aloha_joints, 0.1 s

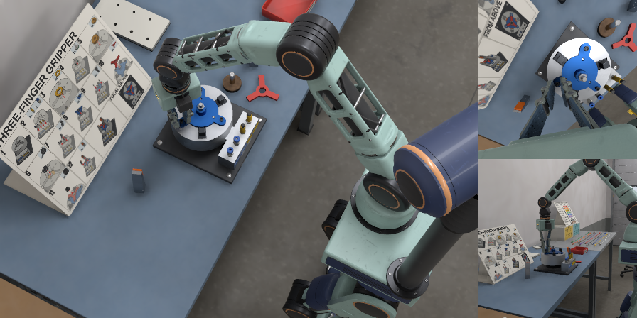R joints 9 37 12 97 -10 46 45, 548 -4 133, 0 0 -100, -60 -80 0, 16. Torso joints 410. Base. Camera 49 682 1849, 17 -35 -92, -89 -47 1
[0.158, 0.652, 0.207, 1.701, -0.180, 0.806, 0.778, 0.11, 0.410, 0.000, 0.000, 0.000]

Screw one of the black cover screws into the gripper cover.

[0.260, 0.669, 0.338, 1.698, -0.279, 0.825, 0.377, 0.11, 0.409, 0.000, 0.000, 0.000]
